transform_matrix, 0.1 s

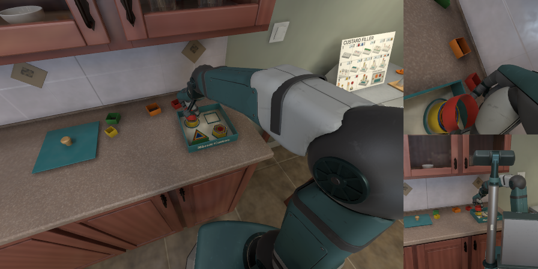R 505 277 989, 20 -16 -97, 63 78 0, 37, tips 15 10 124, 15 81 126, 6 44 71. Base. Head 6 50. Camera 17 181 1426, 64 7 -76, 11 -99 0
matrix: -0.749 0.632 0.200 0.505 0.610 0.775 -0.163 0.277 -0.259 0.000 -0.966 0.989; gripper: 0.037; thumb: 0.015 0.010 0.124; index: 0.015 0.081 0.126; middle: 0.006 0.044 0.071
base: 0.000 0.000 0.000
head: 0.106 0.867

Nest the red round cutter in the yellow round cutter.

matrix: -0.748 0.633 0.200 0.505 0.611 0.774 -0.164 0.277 -0.259 -0.001 -0.966 0.983; gripper: 0.035; thumb: 0.016 0.012 0.124; index: 0.015 0.080 0.125
